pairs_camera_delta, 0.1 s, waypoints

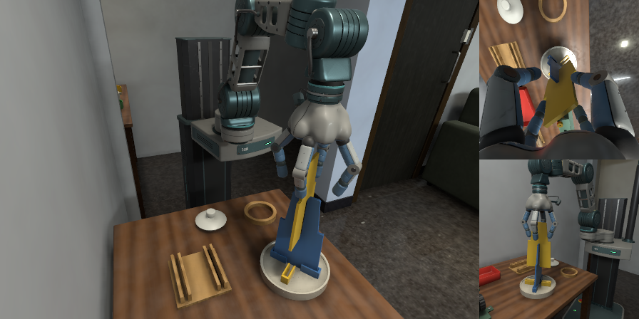R 139 38 527, -3 88 47, 84 27 -46, 93, tips 0 -56 157, 43 0 161, 0 56 157, -43 0 160. Base. Camera 535, 3 -89 -46

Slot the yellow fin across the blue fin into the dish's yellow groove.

position x=-1 y=+24 z=+11 rotation rx=-0.1 ry=-0.1 rz=-0.2 grip=-1 thumb thumb_x=+0 thumb_y=+0 thumb_z=+0 index index_x=-11 index_y=+0 index_z=-2 middle middle_x=+0 middle_y=-1 middle_z=+0 ring ring_x=+11 ring_y=+0 ring_z=-2 | base forward=+1 left=+0 turn_left=+0.0
